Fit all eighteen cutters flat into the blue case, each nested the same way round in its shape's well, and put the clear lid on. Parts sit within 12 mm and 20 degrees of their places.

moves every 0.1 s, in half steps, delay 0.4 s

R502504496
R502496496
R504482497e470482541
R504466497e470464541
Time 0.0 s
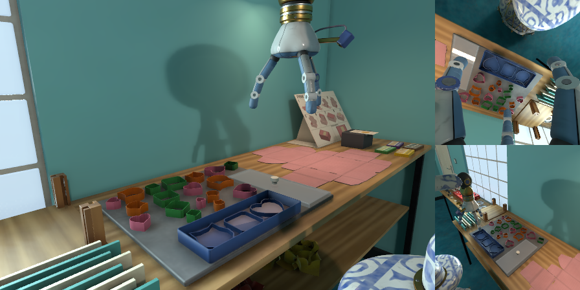C512 R536511393500600500421500439142t500418647i571541647m429541647e593449325

R502454496e470454541
R502446496e467456542
R504450497e467458542
R503458499e469458543
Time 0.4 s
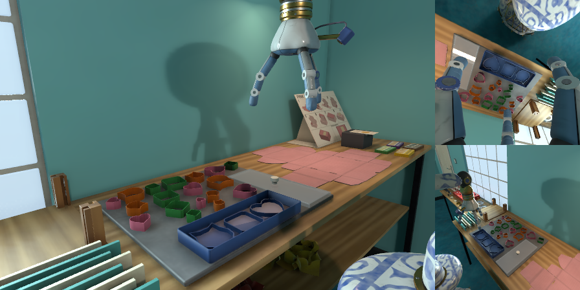C512 R536508393500600500421500439142t500418647i571541647m429541647e593448325

R501460498e468458544
R502460496e467458542
R502468496e467458542
R504482497e467468542
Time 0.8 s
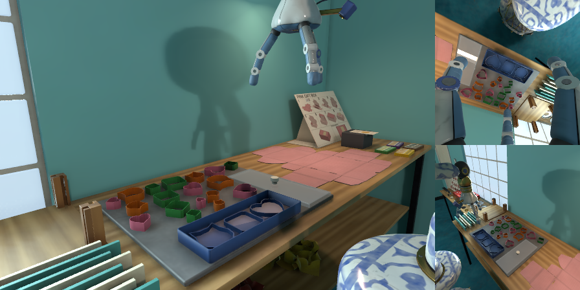C512 R536498393500600500421500439142t500418647i571541647m429541647e594439324

hold
hold
R502500496
hold
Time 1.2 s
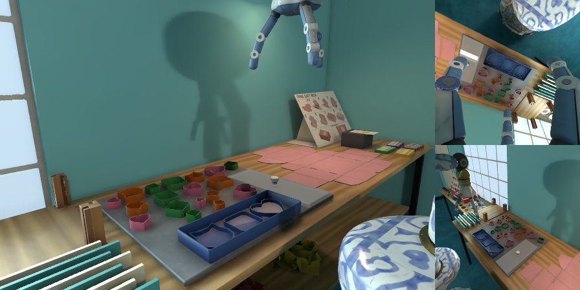C512 R536490393500600500421500439142t500418647i571541647m429541647e594430325

hold
B503500500
B511501500
B521502500
B529503500
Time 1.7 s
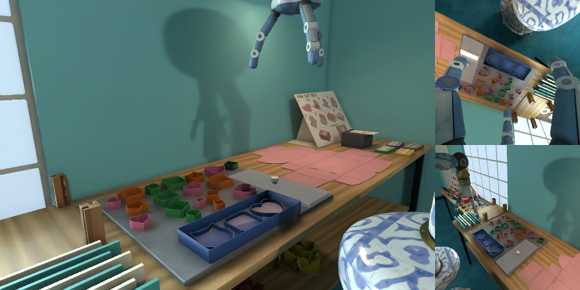C512 R536490393500600500421500439142t500418647i571541647m429541647e593428324

B535503500
B538503500
B539503500
B534503500
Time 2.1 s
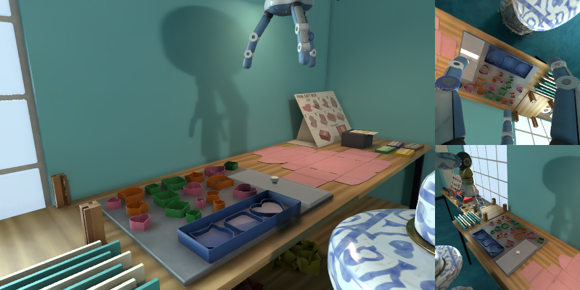C512 R532490397500600500421500439142t500418647i571541647m429541647e590428328

B529503500
B523502500
B513501500
hold
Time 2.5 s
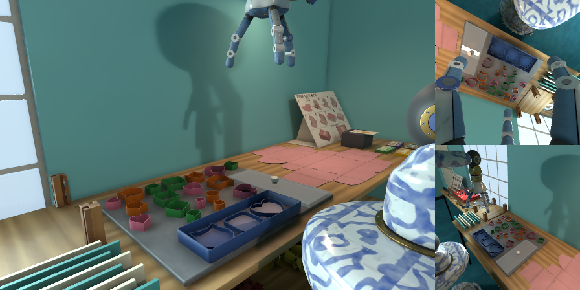C512 R523489406499600500421500439142t500418647i571541647m429541647e577428343

hold
R500504500
R494524504500506500500
R487550507500514500500
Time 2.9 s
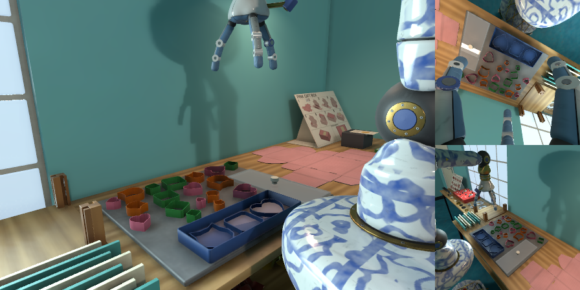C512 R516490415500600499421500439142t500418647i571541647m429541647e569428352

R481576511500522500500
R477596515500526500500
R474604516502528501500
R475606514502530501500
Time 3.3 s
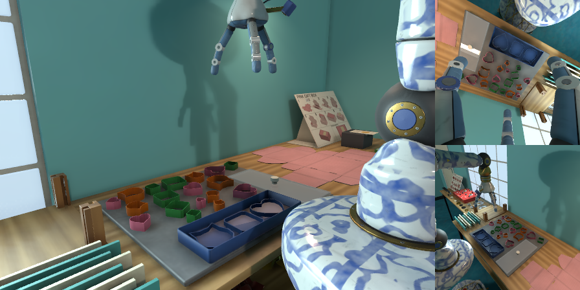C512 R515494415500600500419500442142t500418647i571541647m429541647e569428353

R475606514502530501500
R475604514502528501500
R477590513502524501500
R483572511502520501500
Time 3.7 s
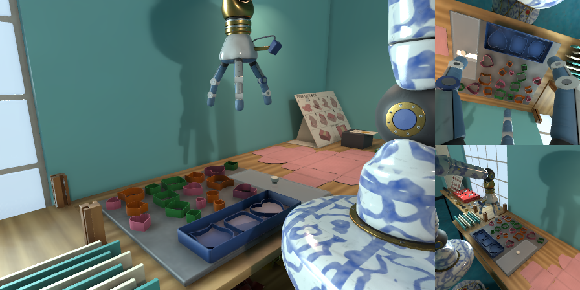C512 R510514418501600499409500459142t500418647i571541647m429541647e564429359

R490550506501514503500
R494530504
R499512502502502501500
R500504500
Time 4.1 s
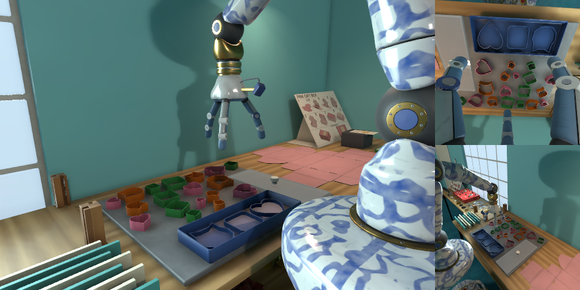C512 R505535421501600499403501477142t500418647i571541647m429541647e556431369

hold
hold
R497508501500504500500t500503500i498499500m502499500
R495520502500506500500t500508500i493496500m507496500
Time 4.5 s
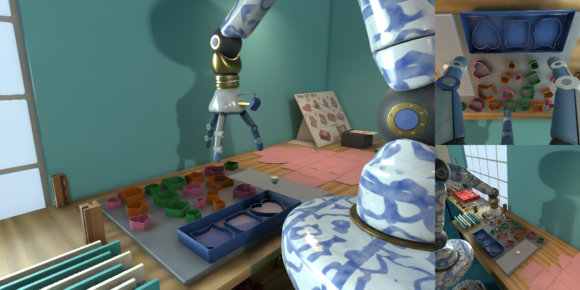C512 R504541422500600500402500482142t500418647i571541647m429541647e553433373

R495530502500508500500t500512500i490494500m510494500
R493536501500510500500t500510500i490495500m509495500
R492540503500512500500t500508500i491495500m509495500
R490542502500512500500t500506500i491495500m509495500
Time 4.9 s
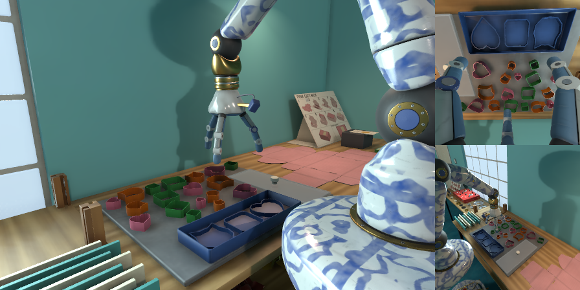C512 R504542421500600500401500483142t500420647i569540647m431540647e552433373

R490540502502512501500t500505500i491494500m509495500
R490540502502510501500t500506500i491494500m509495500
R492540503499510502500t500507500i491494500m509495500
R492540503499512502500t500508500i490495500m510494500
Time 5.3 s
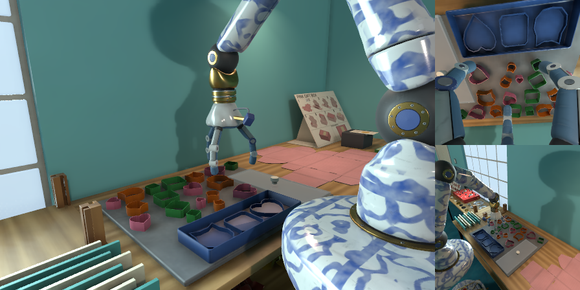C512 R502550422501600500400501491117t500433647i557533647m443533647e548436377

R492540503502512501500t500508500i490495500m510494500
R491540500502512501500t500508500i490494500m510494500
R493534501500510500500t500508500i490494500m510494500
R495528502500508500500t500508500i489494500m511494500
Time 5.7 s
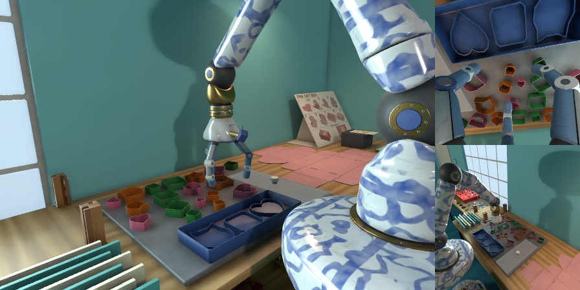C512 R500559422500600500400500499094t500441647i546526647m454527647e543439381

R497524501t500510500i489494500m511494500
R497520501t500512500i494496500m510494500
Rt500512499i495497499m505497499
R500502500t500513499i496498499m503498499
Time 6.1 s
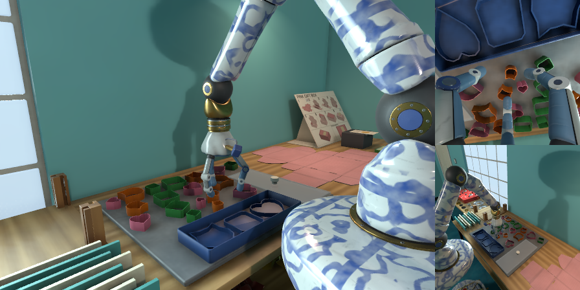C512 R499567423500600500400500507069t500451647i534520647m466520647e539443385

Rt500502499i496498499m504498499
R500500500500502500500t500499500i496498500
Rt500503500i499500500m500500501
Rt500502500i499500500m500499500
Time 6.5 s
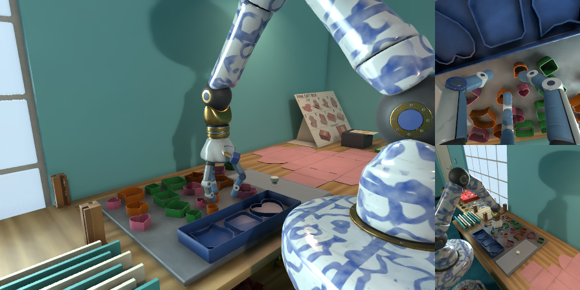C512 R498571423500600500400500508045t500465647i526515647m476514647e536445387

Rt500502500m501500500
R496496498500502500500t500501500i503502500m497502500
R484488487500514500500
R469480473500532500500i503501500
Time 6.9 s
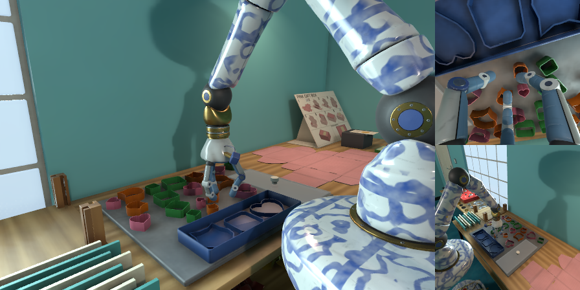C512 R498571423500600500400500509039t500468646i522513646m478513646e536445387

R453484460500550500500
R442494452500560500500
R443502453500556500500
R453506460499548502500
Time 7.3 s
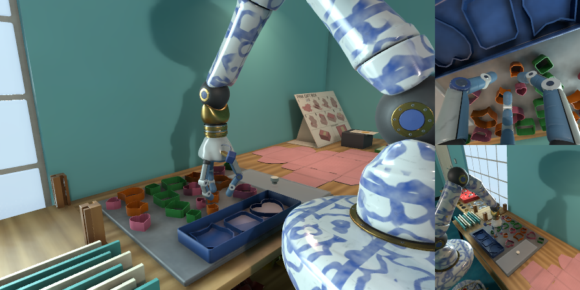C512 R497570422500600500401500514041t500470646i524514646m476514647e536444386

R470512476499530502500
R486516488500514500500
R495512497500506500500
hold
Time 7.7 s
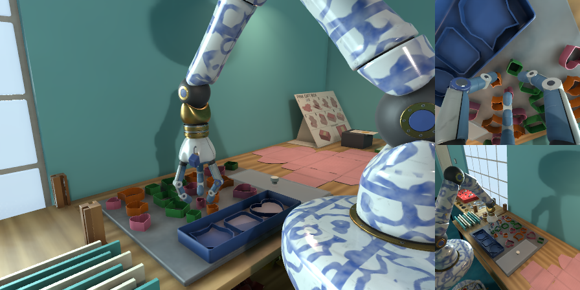C512 R485568411501600500416500554042t500471646i525514646m475515647e529445378

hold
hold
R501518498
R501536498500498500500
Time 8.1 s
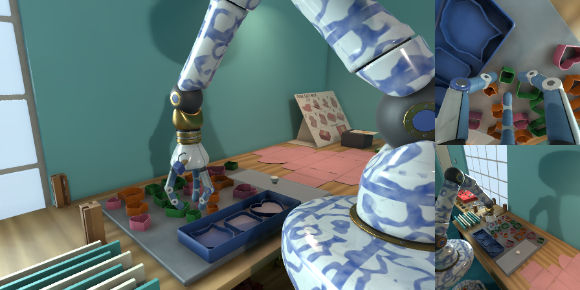C512 R482571409501600500422500563042t500471646i525514646m475515647e525447376

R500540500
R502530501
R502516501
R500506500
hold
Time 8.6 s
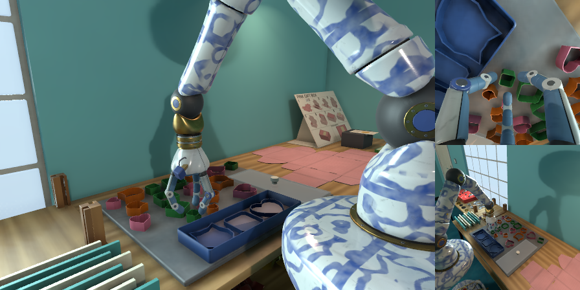C512 R482575409500600500422500563042t500471646i525514646m475515647e523449378

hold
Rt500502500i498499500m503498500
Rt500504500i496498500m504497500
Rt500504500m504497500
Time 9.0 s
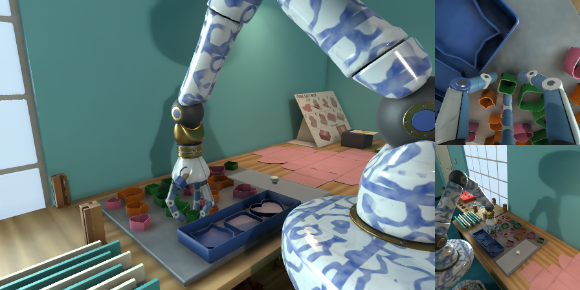C512 R482579409500600500422500563042t500471646i525514646m475515647e521451379

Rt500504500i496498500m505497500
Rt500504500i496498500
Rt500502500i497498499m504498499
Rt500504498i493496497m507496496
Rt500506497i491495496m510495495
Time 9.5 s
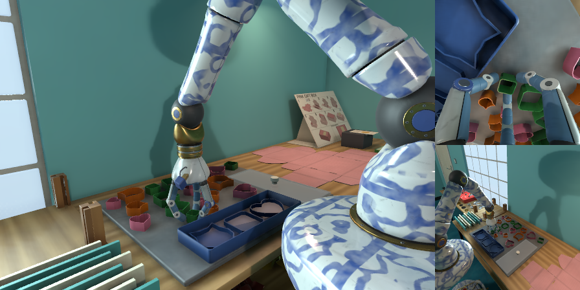C512 R482579409500600500422500563034t500475646i522513646m479512647e521451379

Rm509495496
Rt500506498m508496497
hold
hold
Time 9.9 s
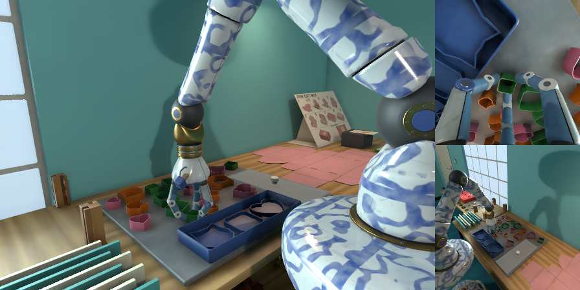C512 R482579409500600500422500563030t500476646i520512646m481511647e521451379

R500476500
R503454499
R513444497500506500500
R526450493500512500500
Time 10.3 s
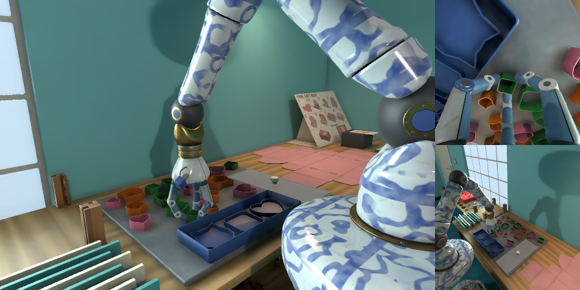C512 R482579409500600500422500563029t500477646i520511646m481510646e521451379

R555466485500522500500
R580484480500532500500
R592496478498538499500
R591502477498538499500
